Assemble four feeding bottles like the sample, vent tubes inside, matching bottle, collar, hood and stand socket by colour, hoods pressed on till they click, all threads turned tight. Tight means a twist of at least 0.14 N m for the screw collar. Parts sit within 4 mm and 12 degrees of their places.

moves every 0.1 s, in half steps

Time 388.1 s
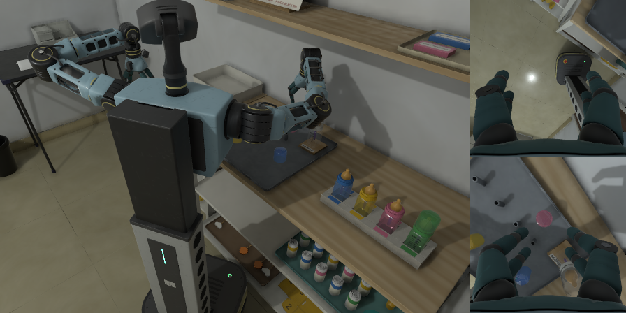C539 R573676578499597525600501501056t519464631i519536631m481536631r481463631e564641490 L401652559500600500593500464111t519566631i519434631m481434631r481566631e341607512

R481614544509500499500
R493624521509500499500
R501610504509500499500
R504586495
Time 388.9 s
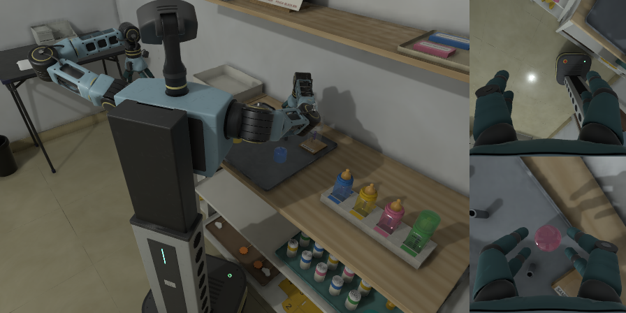C539 R571701585500595531600500501056t519464631i519536631m481536631r481463631e559651492 L401652559500600500593500464111t519566631i519434631m481434631r481566631e341607512

hold
R501518496
R501538496
R499556496
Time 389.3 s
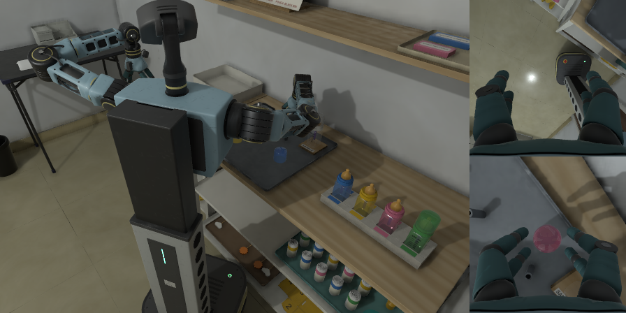C539 R571704585500595531600500501056t519464631i519536631m481536631r481463631e559652491 L401652559500600500593500464111t519566631i519434631m481434631r481566631e341607512

R501556496
R499542497
R499524497
hold
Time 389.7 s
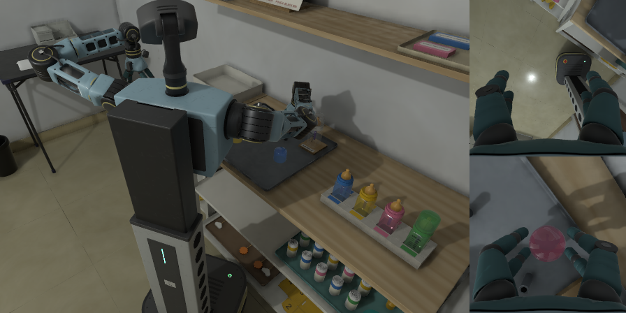C539 R571712585500595531600500501056t519464631i519536631m481536631r481463631e557654492 L401652559500600500593500464111t519566631i519434631m481434631r481566631e341607512

R501502496
hold
Rt500505500i500495500m500495500r500505499
Rr500505499
Rt500505500m500495500r500505500
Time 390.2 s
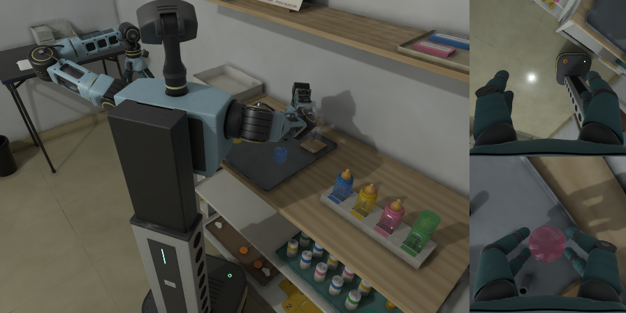C539 R571713584500595531600500501050t519467631i519533631m481534631r481466631e557655492 L401652559500600500593500464111t519566631i519434631m481434631r481566631e341607512

Rt500505500i500495500m500495500r500505500
Rt500505500i500495500m500495500r500505500
Rt500505500r500505500
Rt500504499i500493499m500493499r500507499
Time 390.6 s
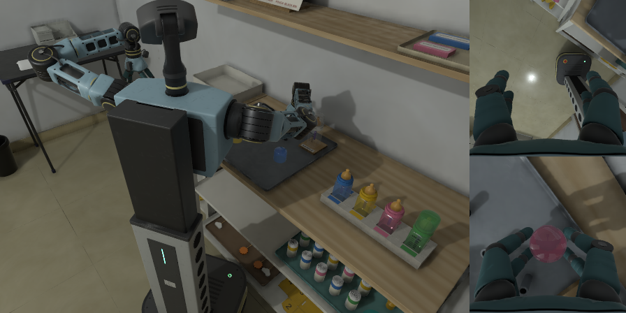C539 R571713584500595531600500501043t519471631i519530631m481531631r481470631e557655492 L401652559500600500593500464111t519566631i519434631m481434631r481566631e341607512

Rt500514496i500477494m500477494r500522494
Rt500523491i500464485m500463485r500535485
Rt500526490i500461482m500460482r500539482
Rt500524491r500537483
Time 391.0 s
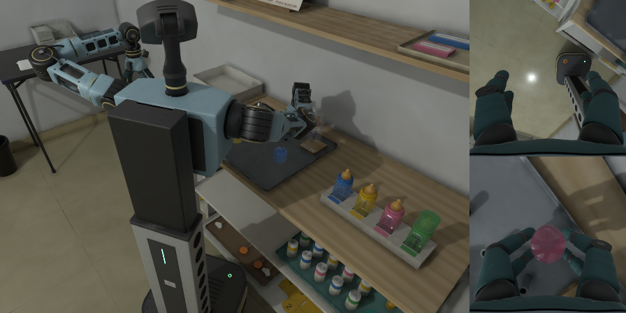C539 R571713584500595531600500501035t519475629i519526630m481527631r481474630e557655492 L401652559500600500593500464111t519566631i519434631m481434631r481566631e341607512

Rm500463483
Ri500464483
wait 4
R501498496e502494501
R502498494e504494499
hold
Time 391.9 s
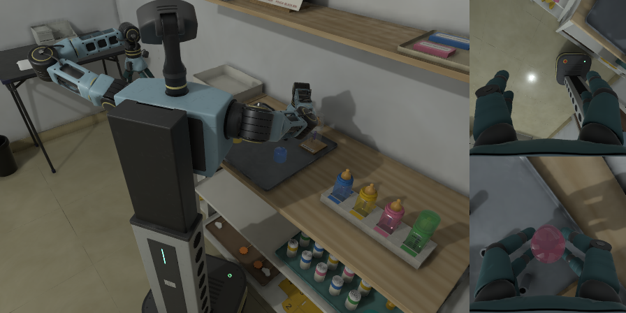C539 R571713584500595531600499501035t519475629i519526630m481527631r481474630e557654492 L401652559500600500593500464111t519566631i519434631m481434631r481566631e341607512

hold
R499498497
hold
R499494497
R499472497
R501444498
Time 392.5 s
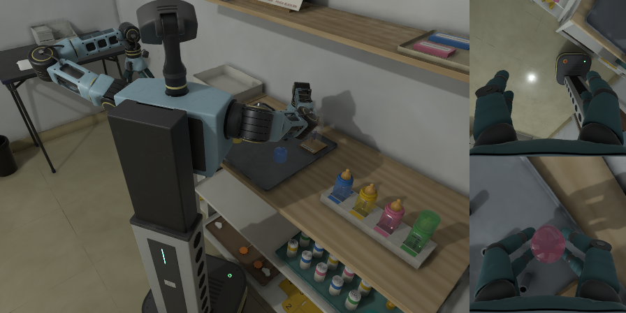C539 R571711584500595531600500501035t519475629i519526630m481527631r481474630e558654491 L401652559500600500593500464111t519566631i519434631m481434631r481566631e341607512

R501410498502498501500
R501386496
R499370496
R500364494
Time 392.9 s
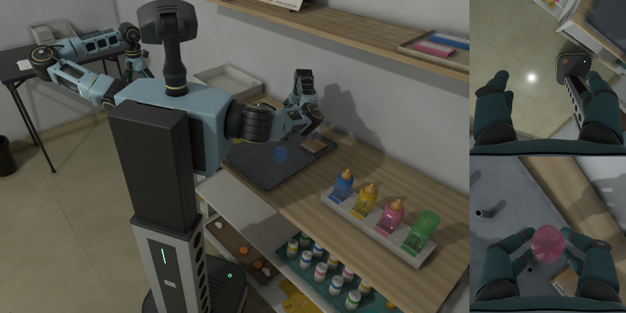C539 R571694584500595532600499502035t519475629i519526630m481527631r481474630e561649490 L401652559500600500593500464111t519566631i519434631m481434631r481566631e341607512

R502366480497498501500e519448500
R507374460e528454484
R515396429e545470453
R520420399
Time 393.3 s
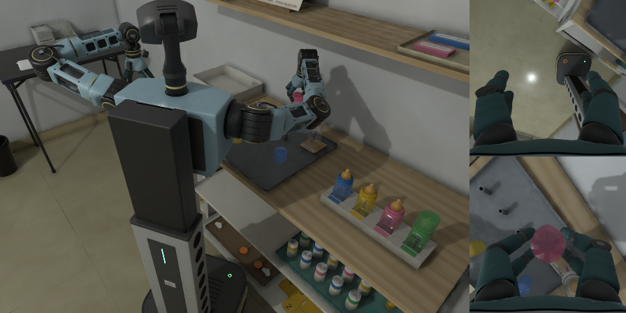C539 R572672579500595532600500503035t519475629i519526630m481527631r481474630e566641487 L401652559500600500593500464111t519566631i519434631m481434631r481566631e341607512

R525452378
R527476366499498502500t499522493m500463482
R528490362
R528494362
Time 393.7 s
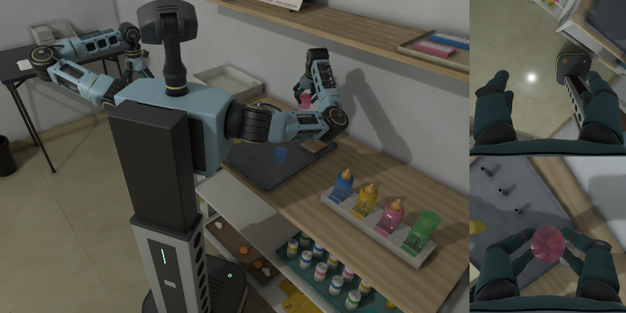C539 R576666558499595533600499503035t518475630i519526630m481526631r481474630e576642468 L401652559500600500593500464111t519566631i519434631m481434631r481566631e341607512

R530496363497498501500
R532498363
R532498361
R534496362497498501500
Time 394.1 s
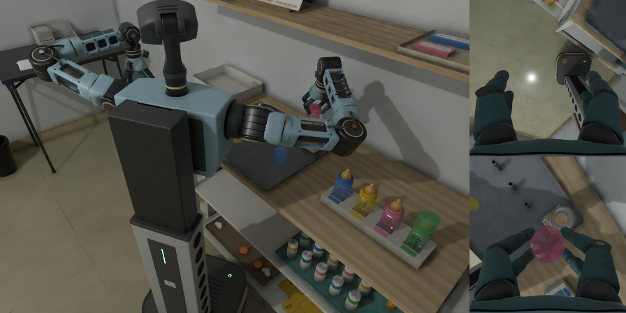C539 R582666534499595533600499504035t518475630i519526630m481526631r481474630e581636443 L401652559500600500593500464111t519566631i519434631m481434631r481566631e341607512

R536494362
R538494365497498501500e454362363
R539494366e438376381
R543494367
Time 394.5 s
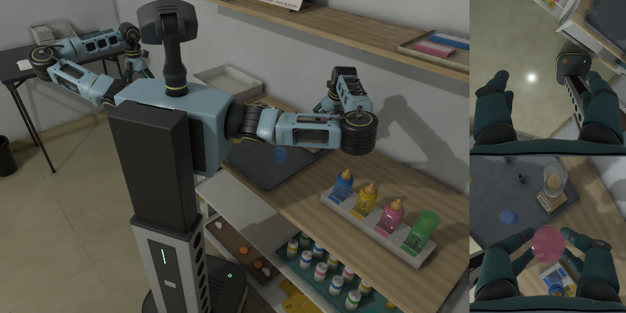C539 R588665512499595532600499506035t518475630i519526630m481526631r481474630e575614419 L401652559500600500593500464111t519566631i519434631m481434631r481566631e341607513

R548496366499500502500
R550496367
R551496367
R553494370500498500500
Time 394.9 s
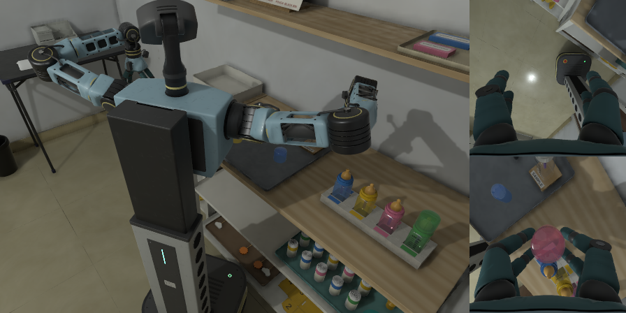C539 R596664489498595532600500506035t518475630i519526630m481526631r481474630e562603404 L401652559500600500593500464111t519566631i519434631m481434631r481566631e341607513

R555494371
R557496371
R558496372
R562496373
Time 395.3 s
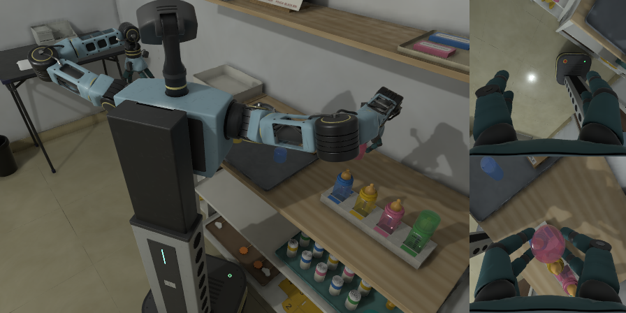C539 R605663468498595533600500507035t518475630i519526630m481526631r481474630e553603396 L401652559500600500593500464111t519566631i519434631m481434631r481566631e341607513

R564496374497498501500
R564496374
R564498374
R565502376
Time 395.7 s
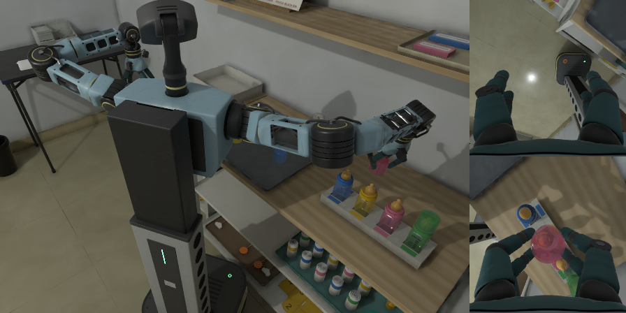C539 R616663446497595532600501508035t518475630i519526630m481526631r481474630e550605393 L401652559500600500593500464111t519566631i519434631m481434631r481566631e341607513

R564514382
R558528393
R543542419499498497500
R527546448
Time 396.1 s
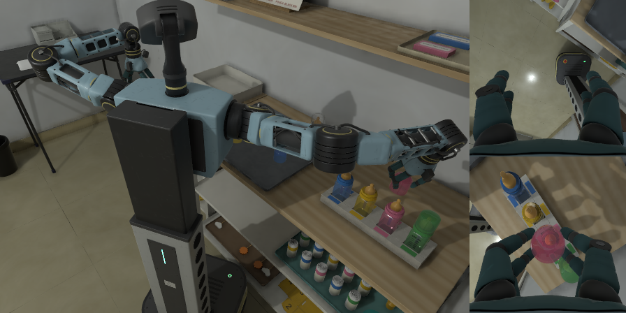C539 R626667428497594533600501508035t518475630i519526630m481526631r481474630e553609394 L401652559500600500593500464111t519566631i519434631m481434631r481566631e341607513

R512534475
hold
R501504498
R500500500498500499500
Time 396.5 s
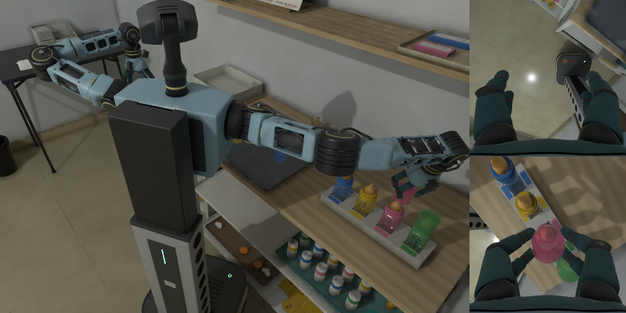C539 R628671425497595532600500509035t518475630i519526630m481526631r481474630e554611394 L401652559500600500593500464111t519566631i519434631m481434631r481566631e341607513

hold
R497502501496500499500
R494514511484500499500
R491528520470500496500
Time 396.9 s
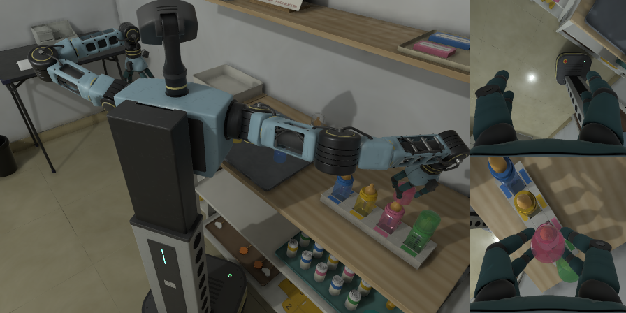C539 R628672425497596529600500509035t518475630i519526630m481526631r481474630e554610394 L401652559500600500593500464111t519566631i519434631m481434631r481566631e341607513

R491540527461500496500
R494544525459500495500
R496538520470500496500
R498528512480500498500
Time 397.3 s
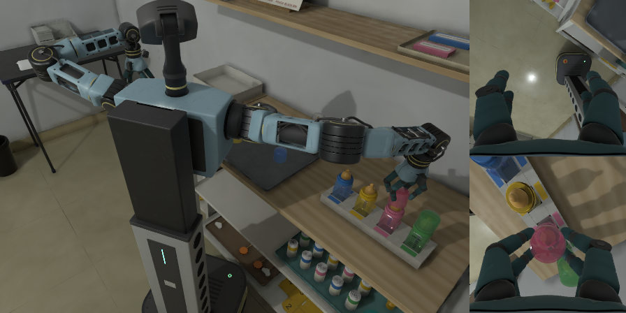C539 R627679429499600507600500509036t518474630i519526630m481527631r481473630e558606399 L401652559500600500593500464111t519566631i519434631m481434631r481566631e341607513

R497516503
R498508499
R497502495
R499500491
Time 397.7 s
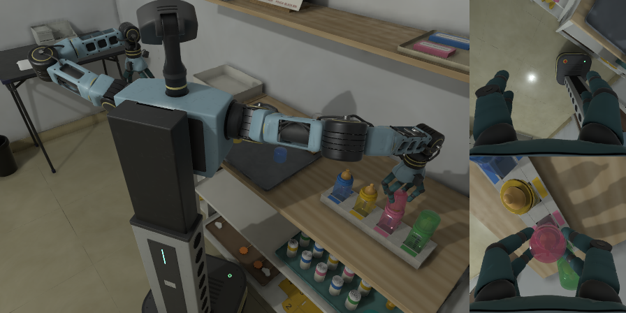C539 R627681429500600503600500509038t519473630i519527630m481528631r481472630e559606400 L401652559500600500593500464111t519566631i519434631m481434631r481566631e341607513

R500498487
R501498485
R500498487502500501500
R499500491506500500500
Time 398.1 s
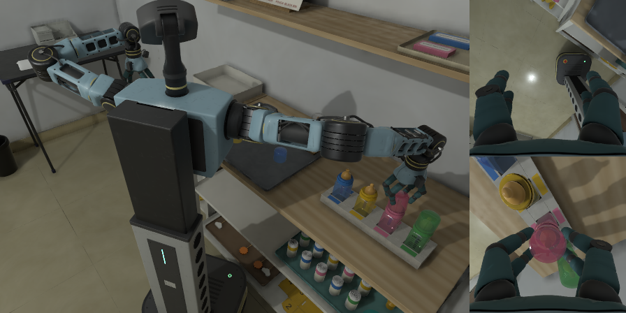C539 R627681427500600504600500509038t519473630i519527630m481528631r481472631e558606399 L401652559500600500593500464111t519566631i519434631m481434631r481566631e341607513

R499502489518500502500
R500504487531500502500
R499508483537500504500
R499508483537500504500
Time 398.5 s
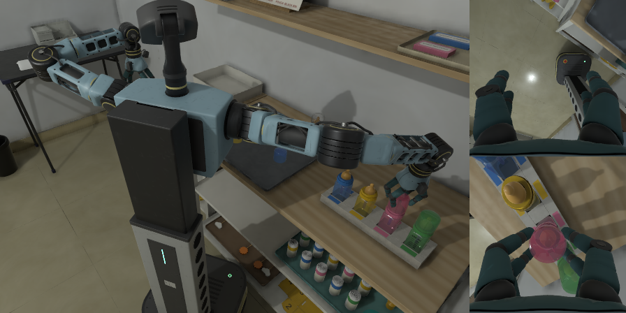C539 R627682426499598518600500509038t519473630i519527630m481528631r481472631e556609396 L401652559500600500593500464111t519566631i519434631m481434631r481566631e341607513

R499508489527500502500
R499508496516500501500
R499506502
R499504504
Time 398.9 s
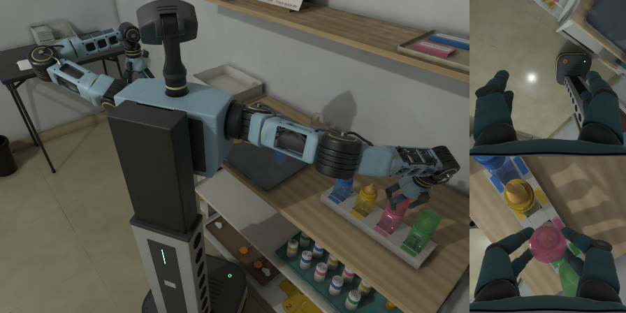C539 R627684425498595530600500509038t519473630i519527630m481528631r481472631e555613394 L401652559500600500593500464111t519566631i519434631m481434631r481566631e341607513

R497504503
hold
hold
R500510500
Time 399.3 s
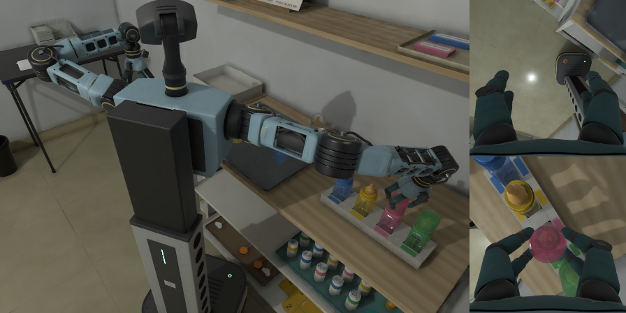C539 R627684425498595530600499509038t519473630i519527630m481528631r481472631e555613394 L401652559500600500593500464111t519566631i519434631m481434631r481566631e341607513

R500518500
R500526500
R500534500
Rt500525490m500462483r500538483
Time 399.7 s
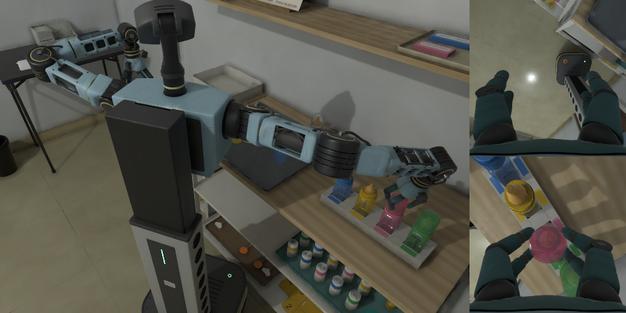C539 R627684426499595531600498509038t519473630i519528630m481528630r481472630e556614394 L400652559500600500593500464111t519566631i519434631m481434631r481566631e341607513

R503532499
hold
R504528499
R504518499
R504506499501500504500
